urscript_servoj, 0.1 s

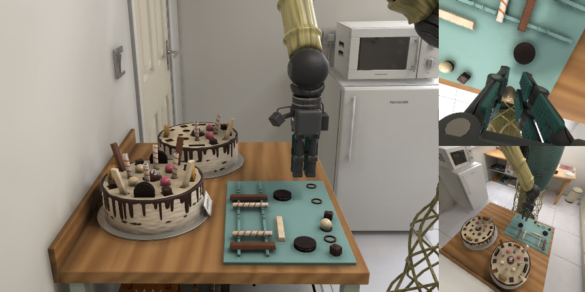R joints 130 20 35 128 105 39 -82, 551 -73 92, 0 0 -100, -29 -96 0, 20. Torso joints 704. Base. Camera 1002 799 512, -26 -90 -35, -96 28 -2
servoj([2.2701, 0.3440, 0.6031, 2.2308, 1.8339, 0.6850, -1.4229])
rq_move(210)
set_torso([0.704])
set_base([0.000, 0.000, 0.0000])

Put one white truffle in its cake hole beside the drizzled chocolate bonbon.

servoj([2.3268, 0.4465, 0.6019, 2.1990, 1.9317, 0.7746, -1.5928])
rq_move(215)
set_base([0.000, 0.000, 0.0001])
